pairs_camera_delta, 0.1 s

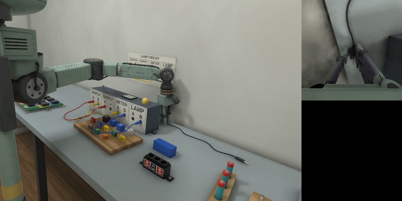R 80 103 1019, 0 94 33, -77 21 -60, 19. Base. Camera 392, 9 -96 -27

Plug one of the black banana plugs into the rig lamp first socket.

position x=+0 y=+1 z=+0 rotation rx=+0.0 ry=+0.0 rz=-0.1 grip=-19 | base forward=+0 left=+0 turn_left=+0.0
